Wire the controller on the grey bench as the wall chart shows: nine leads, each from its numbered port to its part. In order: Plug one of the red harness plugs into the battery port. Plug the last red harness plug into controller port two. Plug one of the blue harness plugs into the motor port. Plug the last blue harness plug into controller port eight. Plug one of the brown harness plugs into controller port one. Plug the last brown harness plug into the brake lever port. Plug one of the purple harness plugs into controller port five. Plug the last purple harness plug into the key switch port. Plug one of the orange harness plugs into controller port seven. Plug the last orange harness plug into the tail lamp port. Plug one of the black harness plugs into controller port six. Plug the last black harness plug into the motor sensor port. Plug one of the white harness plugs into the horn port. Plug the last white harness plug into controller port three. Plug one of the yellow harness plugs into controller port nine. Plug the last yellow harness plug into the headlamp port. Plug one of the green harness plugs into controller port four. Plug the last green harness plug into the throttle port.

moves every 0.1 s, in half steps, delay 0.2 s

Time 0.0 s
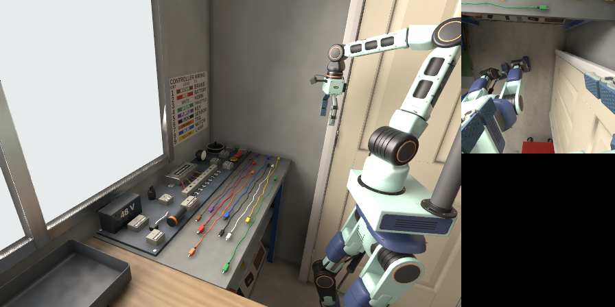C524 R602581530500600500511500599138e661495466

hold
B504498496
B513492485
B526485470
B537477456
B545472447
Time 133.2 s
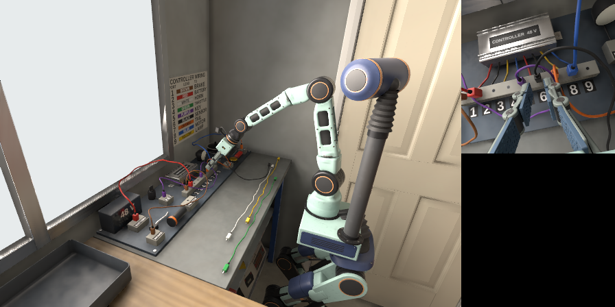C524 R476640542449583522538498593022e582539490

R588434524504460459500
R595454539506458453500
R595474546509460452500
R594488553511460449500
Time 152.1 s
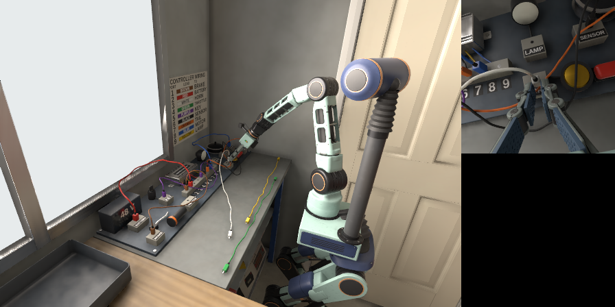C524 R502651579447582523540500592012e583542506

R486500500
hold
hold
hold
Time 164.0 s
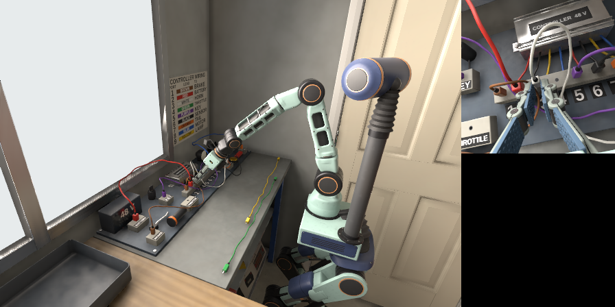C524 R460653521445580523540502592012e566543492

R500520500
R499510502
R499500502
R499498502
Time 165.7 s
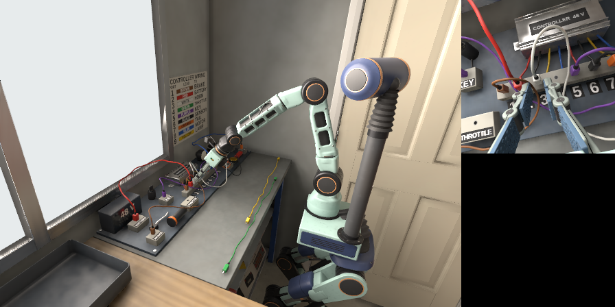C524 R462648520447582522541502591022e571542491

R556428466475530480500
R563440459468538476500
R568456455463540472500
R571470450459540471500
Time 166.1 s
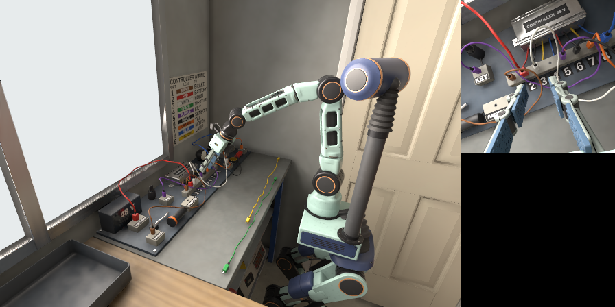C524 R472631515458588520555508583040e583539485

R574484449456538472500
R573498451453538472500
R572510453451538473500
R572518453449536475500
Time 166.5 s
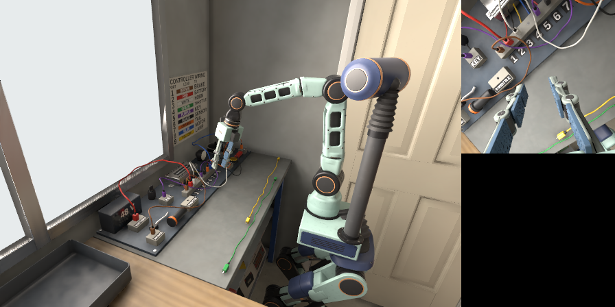C524 R487624504479598502579516559040e586538484

R572524453448536476500
R566530454449536479500
R562540453449538482500
R556550451448538483500
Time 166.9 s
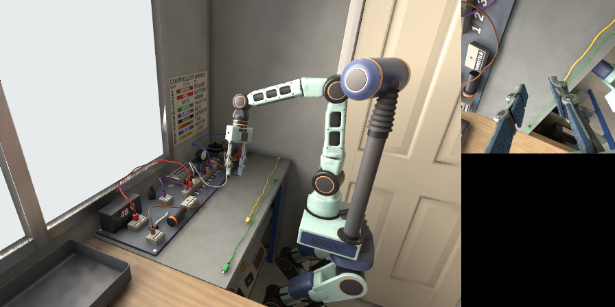C524 R503627493492595469594517529040e588538484

R547560450449540486500
R535568454452540489500
R524572456458538490500
R512570462467534494500
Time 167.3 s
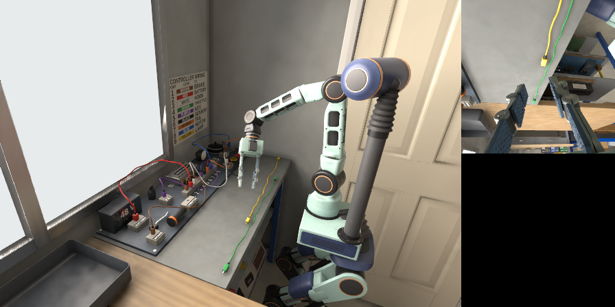C524 R514638482488578438599511494040e588538486

R504560469476526496500e467512548
R500544478484518499500
R498526489493510500500
R499510494
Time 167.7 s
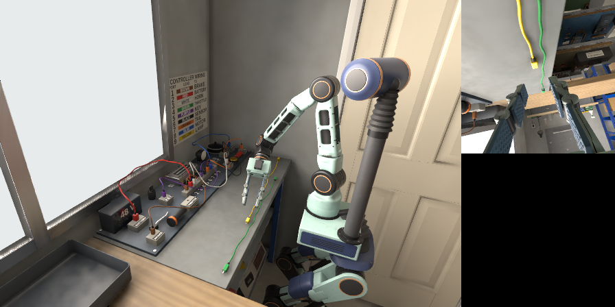C524 R518653473474560424595501468040e580540496

hold
R500500500
R500500500500500500500
R497506493500502500482
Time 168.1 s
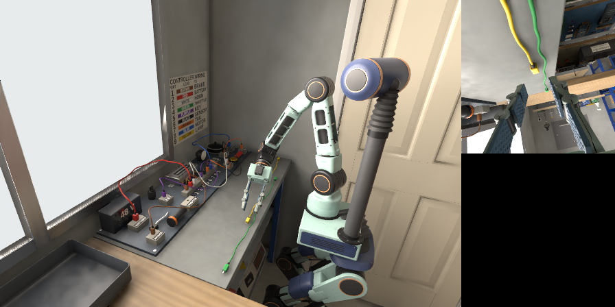C524 R518656472470557424593500464040e578541499

R493518485
R493526483
R495528489
R498524496
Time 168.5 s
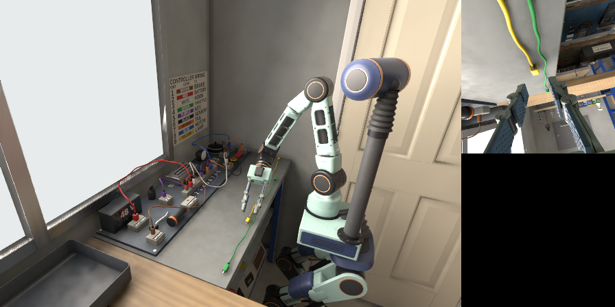C524 R517659470470557424593500463027e575542501

R498518499
R500510500
hold
hold
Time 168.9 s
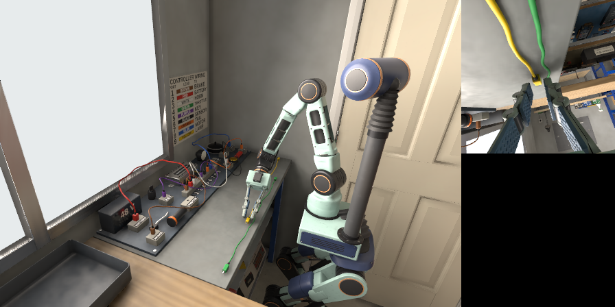C524 R516663469470557424593500463022e572544504

R500500500500502500478
hold
R500500500500500500500
hold
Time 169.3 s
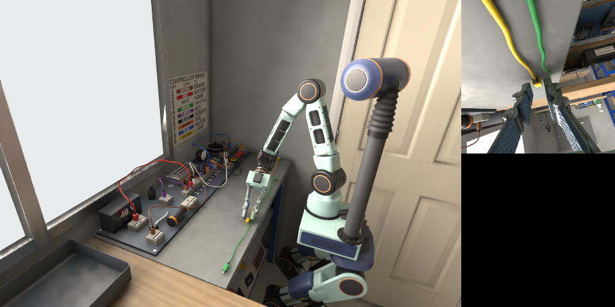C524 R516664469469557424593500462019e572544504

hold
hold
hold
hold
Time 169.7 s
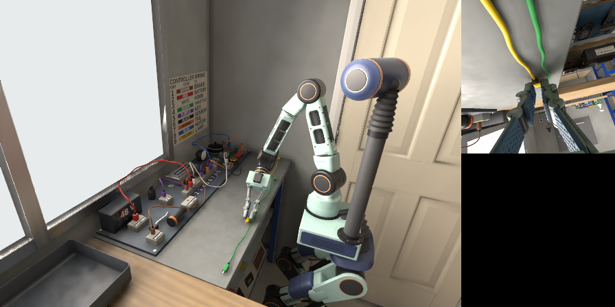C524 R516664469469557424593500462012e572544504

R502478511503496499500
R503452524507492500500
R501430540514484500500
R497418557523474502500
R489410575534464504500
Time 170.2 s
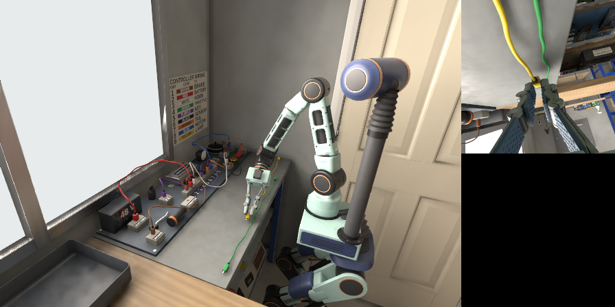C524 R516658471471560425594501465012e576542500

R484412586540458506500
R478420594545458509500
R473434598546460510500
R472446600547462513500
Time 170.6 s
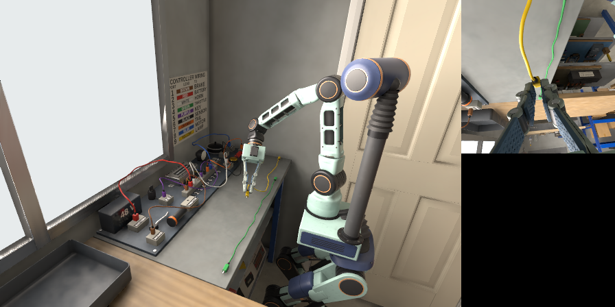C524 R514637489488578439599511494012e586539489

R470452603550462515500
R470460603551462518500
R469468600550462520500
R469474605550462523500
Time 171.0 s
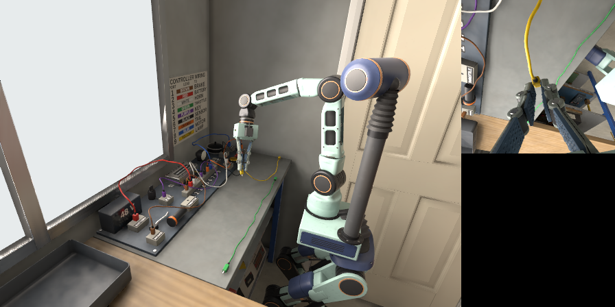C524 R508625511493595468595516527012e586539488

R471478604549462524500
R470484606546462525500
R469494608545462526500
R464512604542460527500
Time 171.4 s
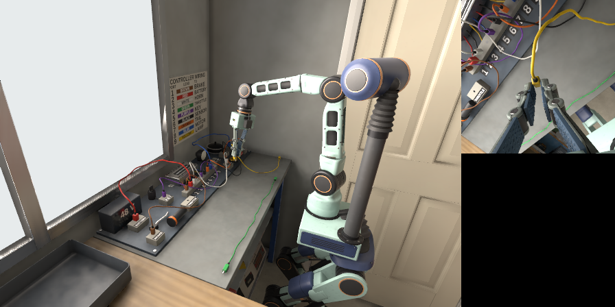C524 R503620531484599496582516555012e588538486

R458530600541460529500
R453556589533462526500
R449576574528466522500
R451588553520476516500
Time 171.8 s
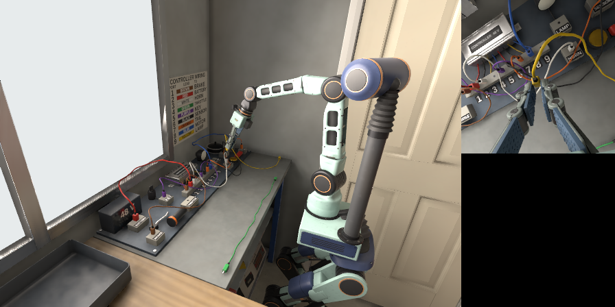C524 R495622553463591518559508580012e588538487

R456586532514484512500
R466570518
R478550511503496502500
R488526504
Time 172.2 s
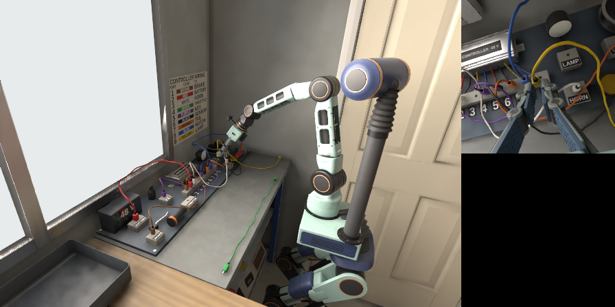C524 R484641566448582523542501591012e578542500

R497510501
hold
hold
R499514502502500501500
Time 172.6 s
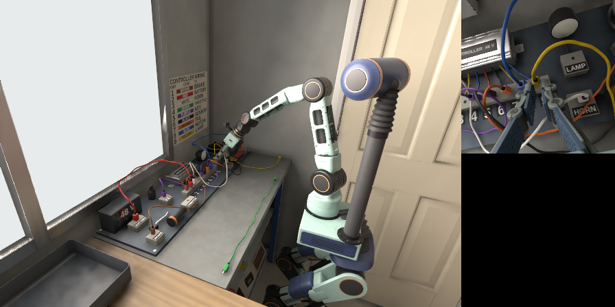C524 R482646567448582523540500591012e576542502

R495528504
R491528506
R490520508
R495514504
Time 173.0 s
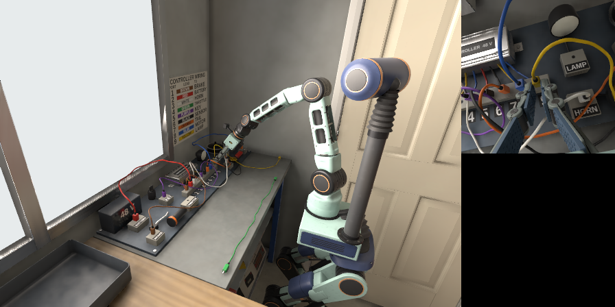C524 R482649567447582524540500591012e575543504

R500512500
R500510500
R500508500
hold
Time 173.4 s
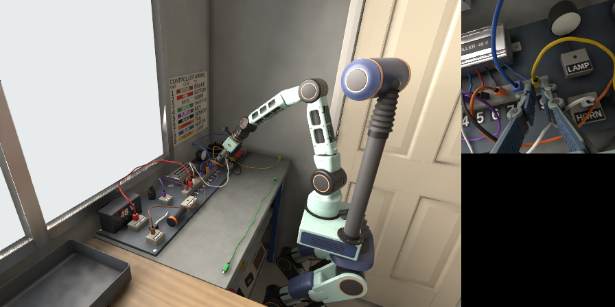C524 R481652568447581524540500591012e574544506

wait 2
R499510502
R499516502
R499520502
R499524502
R499528502
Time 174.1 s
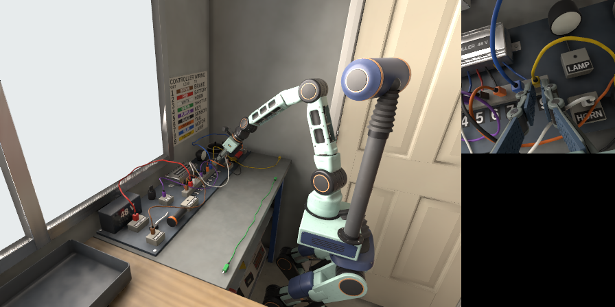C524 R481652568447581524540500591012e574544507

R499528502
R500520500
R500510500
R500500500
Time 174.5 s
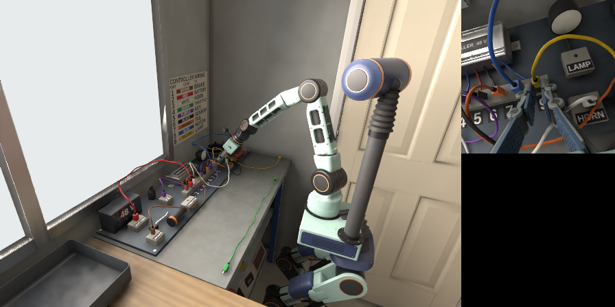C524 R481654568446580525540499592012e574545508

R500498500
R500498500
hold
hold
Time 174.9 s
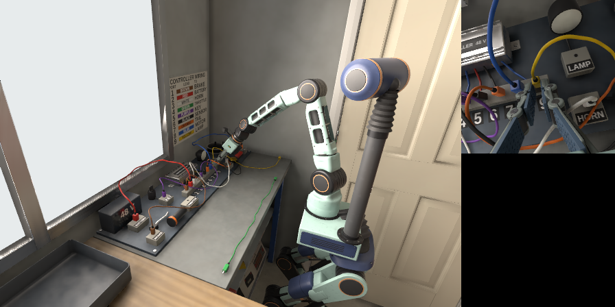C524 R480653568447582524540500591012e573545507

R500498500500500500510
hold
hold
hold
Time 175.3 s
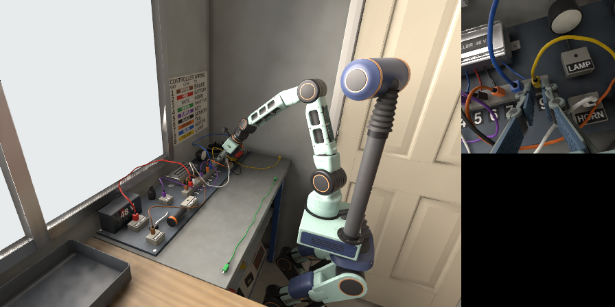C524 R480653568447581524540499591018e573545507

R506490499
R513474495
R524452490500498500500
R534434487502494497500
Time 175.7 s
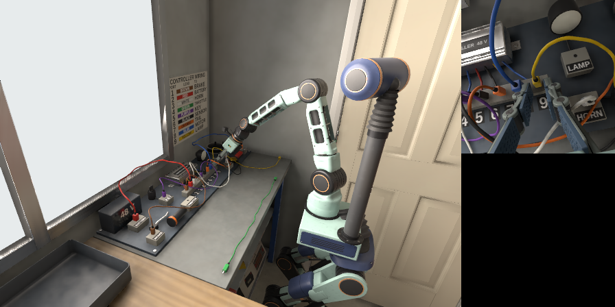C524 R481652568447582524540500591022e574544506

R545422488506488492518
R559418492509480484500
R574424503513472475500
R585438515517466468500
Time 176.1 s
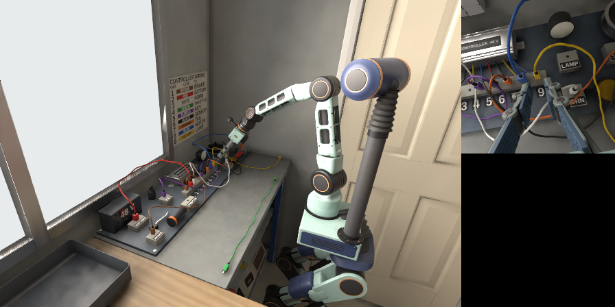C524 R489637565449583523534495594026e582540497

R589456526519464462500
R595472535521466456500
R596488540520468453500
R594498543521470452500
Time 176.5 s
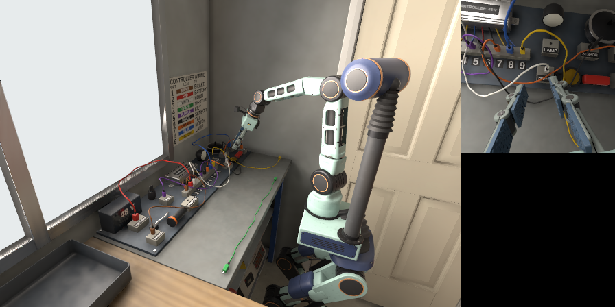C524 R508624569464591523507478597040e589538489

R590506546523472450500
R588512544522474447500
R586516545522476447500
R585520547521474449500
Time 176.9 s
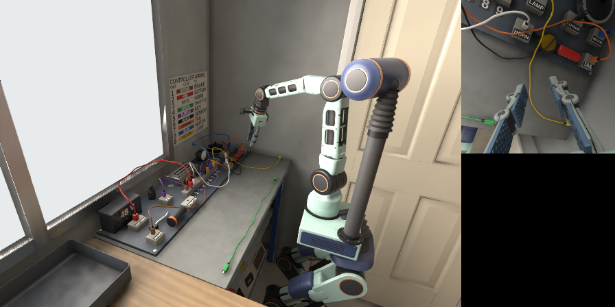C524 R530624579496594534472466590040e589538489

R585524547521474449500
R583530548522472447500
R579538548521470449500
R575546550520470450500
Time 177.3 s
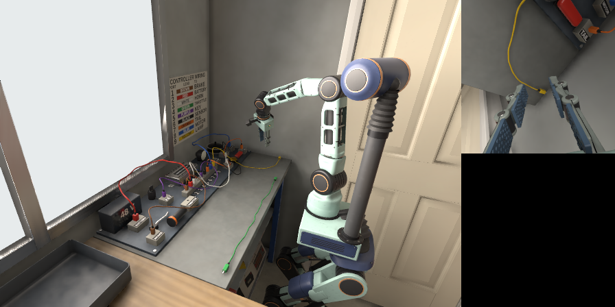C524 R549629588521584549443470576040e587539491

R567552551519468455500
R561564552516464455500
R550570547513466460500e478514553
R536570542509468470500e476518559
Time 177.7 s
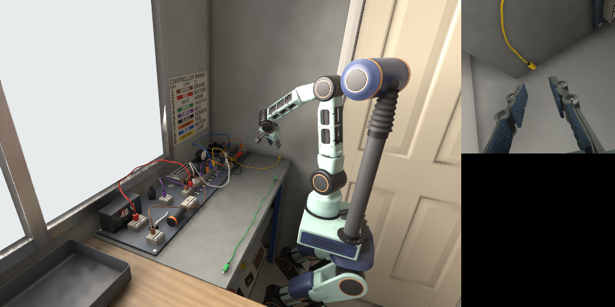C524 R562639598533569564421483559040e585540495

R523562533506474480500
R511550522505480486500
R504532512501488491500
R501514506
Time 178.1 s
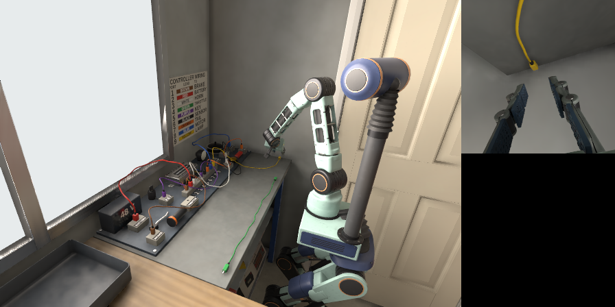C524 R570653606531558575408498540040e580543506

hold
hold
hold
R508508513500498500482
R517514524502496501500
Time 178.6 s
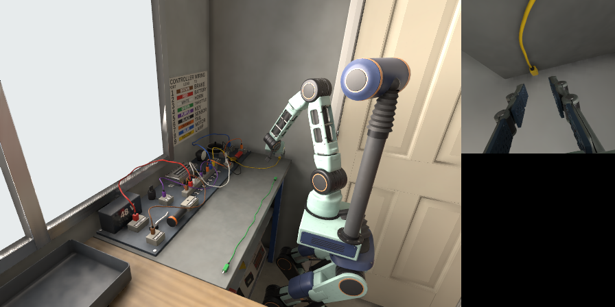C524 R570655607530557576407500537040e578544510

R519518528502494501500
R516518526500494500500
R512520518
R504524508
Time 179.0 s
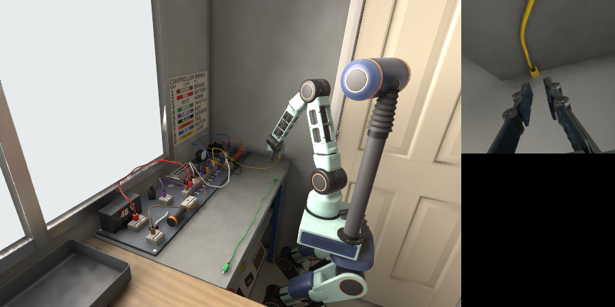C524 R574658612528557577406500534022e578546513

R501520503
R500514500
R500506500
hold
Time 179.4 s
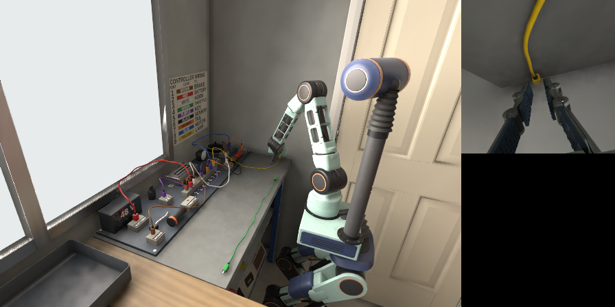C524 R575663614527557577406500533022e576548518

hold
R500500500500500500478
hold
hold
hold
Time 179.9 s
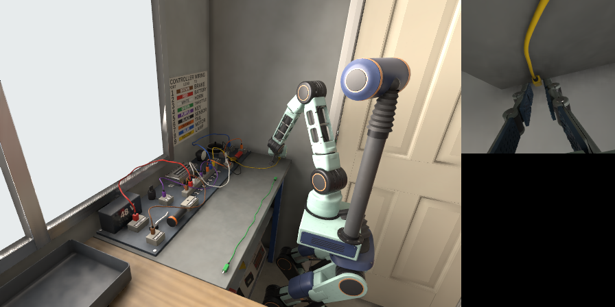C524 R575663614527557577406500533019e576548518

hold
hold
hold
hold
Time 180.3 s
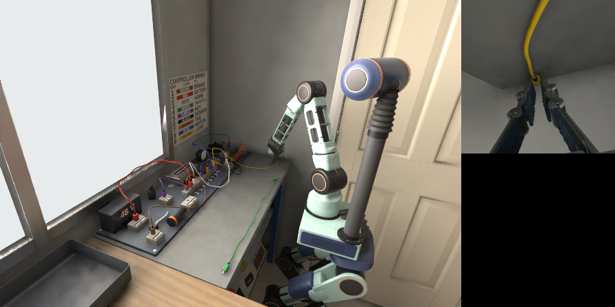C524 R575663614527557577406500533012e576548518

R494478491498502503500
R488452482494504505500
R481432475485508507500
R471426475479514512500
R458424476476516517500
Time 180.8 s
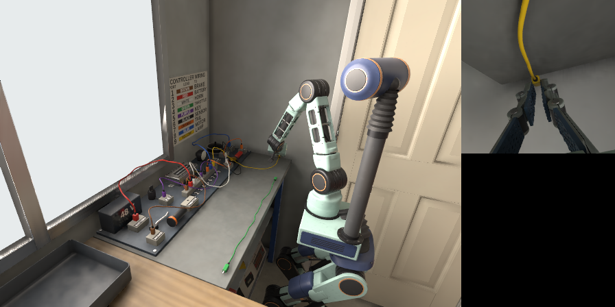C524 R573658612527559576406498535012e579545513

R446428477472516519500
R440432481469518520500
R426436480467520523500
R408436482462520530500e494510537
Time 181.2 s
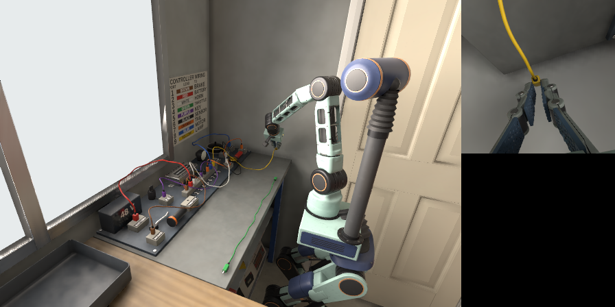C524 R565642607527574562411494546012e584541501

R394440485457522534500
R389448488455524537500
R386460489458522539500
R386468492460522540500
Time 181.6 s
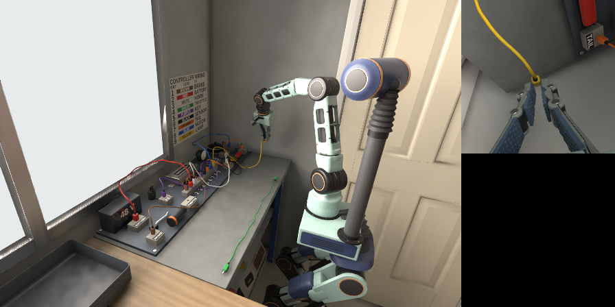C524 R543626603515594531423491563012e581544512

R387476494460524540500
R387486494460524540500
R389502491463526540500
R394520487466526542500
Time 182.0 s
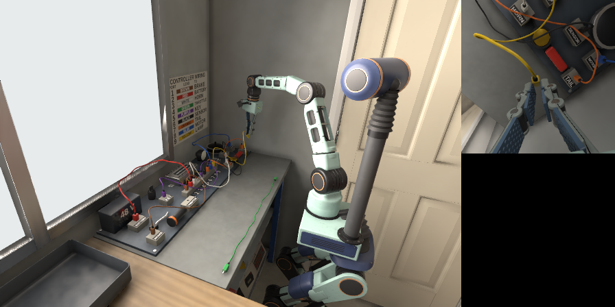C524 R521620601493600505436491576012e576551525

R401544485470524540500
R409568483472524537500
R422586482478520528500
R439592482486514520500
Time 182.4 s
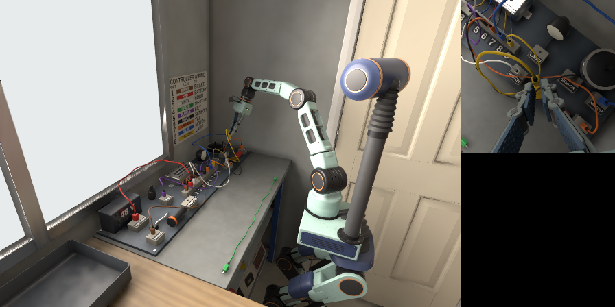C524 R498624599463592485453495588012e574560536

R459578486492508511500
R474560489497504505500
R486536493499504502500
R493516495
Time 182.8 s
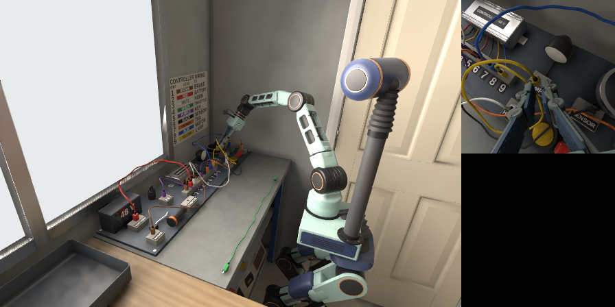C524 R484643595447582479463500593012e573565542

R500502500500500500500
hold
hold
hold
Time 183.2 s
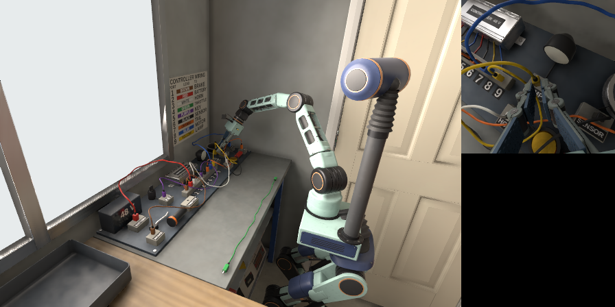C524 R483646594446582480464499593012e573565542

hold
hold
R498516499
R494530498
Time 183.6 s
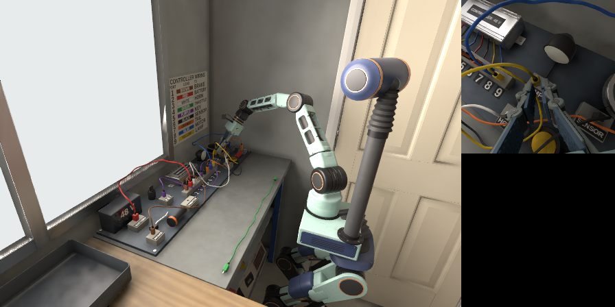C524 R483646594446582479464500593012e573565542

R490528498
R490518498
R494514498
R499514502
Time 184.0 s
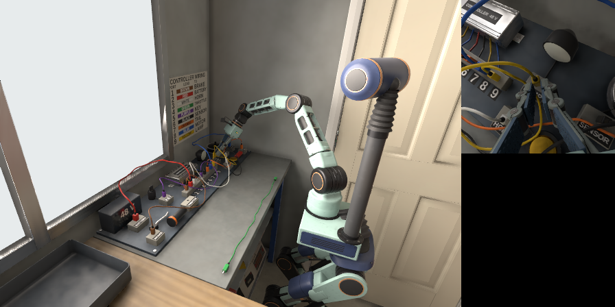C524 R481651594446582479463500593012e572567543

hold
hold
hold
hold
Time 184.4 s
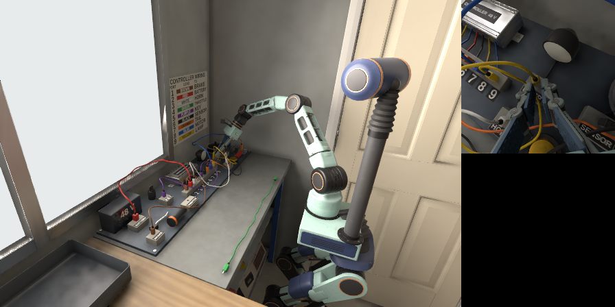C524 R481652594446582479463499593012e572568544

hold
R500514500
R500520500
R499526502
R497530501
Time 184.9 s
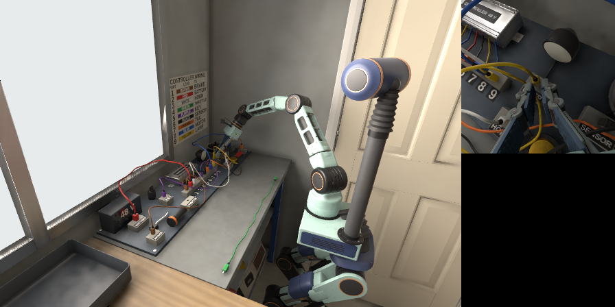C524 R481652594446582479463499593012e572568544

hold
R500518500
R500510500
R500500500
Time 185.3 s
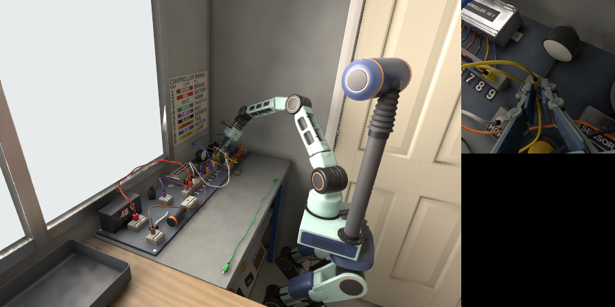C524 R481654594445581479463499593012e572568545

R500498500
R500498500
hold
R500498500
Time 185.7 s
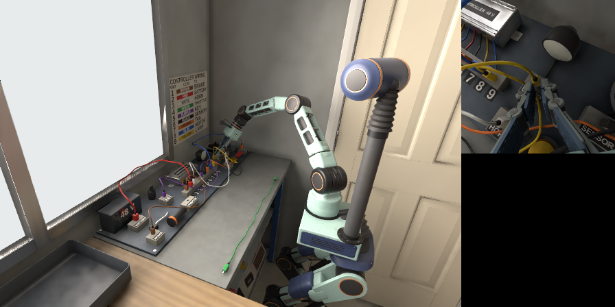C524 R481654594446582479463500593012e572568544

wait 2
R500498500498500499510
hold
R500498500500500500500
hold
R502498501
